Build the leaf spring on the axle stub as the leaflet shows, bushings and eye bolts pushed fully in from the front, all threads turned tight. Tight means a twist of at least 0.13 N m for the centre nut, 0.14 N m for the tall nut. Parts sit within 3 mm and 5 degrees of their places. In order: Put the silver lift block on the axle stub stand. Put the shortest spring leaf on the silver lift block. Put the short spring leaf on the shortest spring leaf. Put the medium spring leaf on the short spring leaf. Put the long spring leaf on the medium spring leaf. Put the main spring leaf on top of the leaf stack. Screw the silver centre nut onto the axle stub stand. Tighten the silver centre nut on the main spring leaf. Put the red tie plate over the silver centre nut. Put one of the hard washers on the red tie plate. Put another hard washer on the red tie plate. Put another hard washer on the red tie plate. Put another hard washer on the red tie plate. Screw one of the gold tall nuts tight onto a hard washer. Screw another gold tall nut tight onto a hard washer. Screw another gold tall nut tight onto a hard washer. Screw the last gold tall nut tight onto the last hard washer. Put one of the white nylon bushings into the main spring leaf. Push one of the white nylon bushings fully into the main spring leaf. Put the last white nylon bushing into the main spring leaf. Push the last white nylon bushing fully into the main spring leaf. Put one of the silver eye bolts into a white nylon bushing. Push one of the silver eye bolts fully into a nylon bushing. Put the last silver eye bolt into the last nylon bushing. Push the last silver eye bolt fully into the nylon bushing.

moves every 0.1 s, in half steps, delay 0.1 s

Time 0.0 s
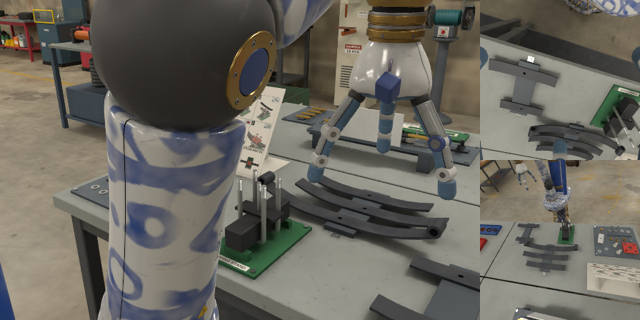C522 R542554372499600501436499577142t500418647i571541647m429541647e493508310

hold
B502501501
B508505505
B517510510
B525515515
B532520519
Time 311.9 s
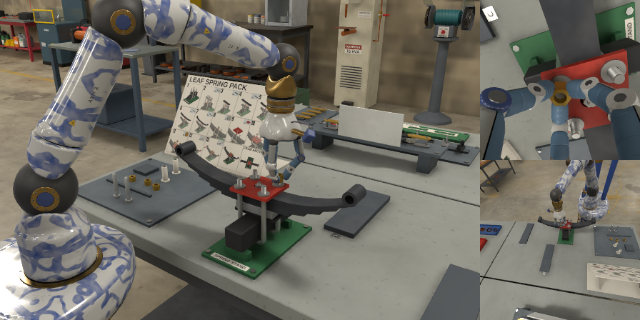C522 R521601477500600500400500492013t500486646i513508646m488507646e449516451

R500506500500544500500t500513493i484491491m518491490
R500506500500586500500t500512494i485491492m516491491
R500506500500608500500t500511494i486492492m515492491
R500504500498614500500i486492493
R500504500498614500500t500511495i486493493m514492492
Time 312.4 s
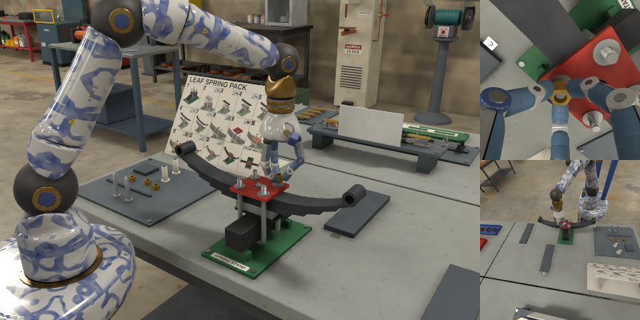C522 R521601477500600501409500541013t500486646i513507646m488507646e448515452

R500504500500614500500t500511495
R500504500500614500500t500510495m513492492
R500504500500614500500i486494493m513492493
R500504500500612500500
R500504500500612500500
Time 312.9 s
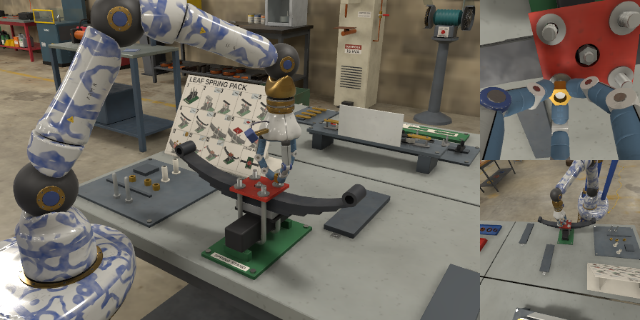C522 R521601477500600501487500599014t500485646i514507646m488507646e447516456

R500504500498614500500
R500504502498614500500
R500504502500614500500
R500502502500612500500
R500502502500612498500
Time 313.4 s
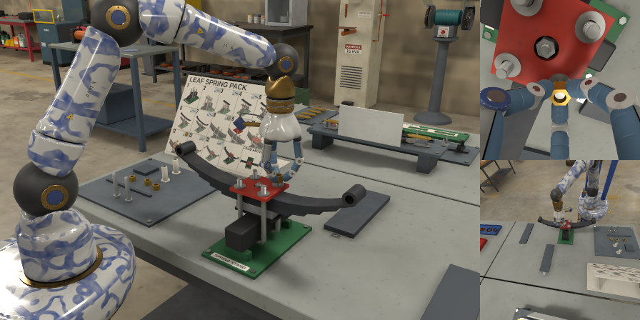C522 R521602477500600500578500563014t500485646i513507646m488507646e446516460

R500502502500614498500
R500502502500614498500
R500502502500612500500
R500502502500612500500
R502502502500614500500
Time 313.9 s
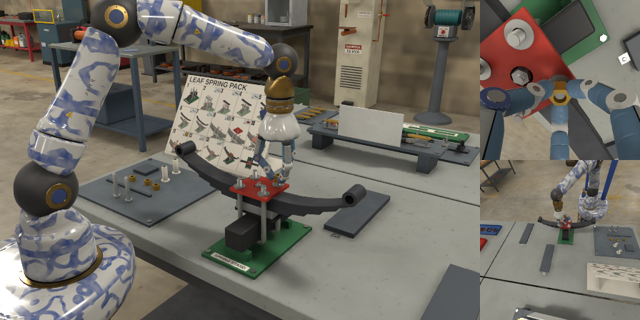C522 R521602477500600500595500468014t500485646i513508646m487507646e444517465

R500500502500614498500
R500500502500612498500
R502500502500612498500
R502500502500612498500
R500500502500612498500
